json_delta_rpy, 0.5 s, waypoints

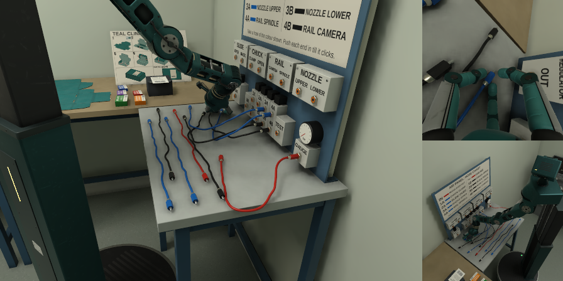R 589 -93 22, 71 28 -64, 61 -69 38, 26, tips 0 -22 152, 18 10 152, -19 11 153. Base. Camera -360 -697 444, 73 50 -46, 57 -82 2

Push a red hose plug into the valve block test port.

{"arm": {"position": {"x": -3.7, "y": 10.2, "z": 24.9}, "grip": 0.19, "thumb": {"thumb_x": 0.0, "thumb_y": -0.4, "thumb_z": 0.7}, "index": {"index_x": 0.6, "index_y": 0.9, "index_z": 0.3}, "middle": {"middle_x": -0.8, "middle_y": 0.9, "middle_z": 0.0}}, "base": {"forward": 0.1, "left": 0.0, "turn_left": 0.0}}
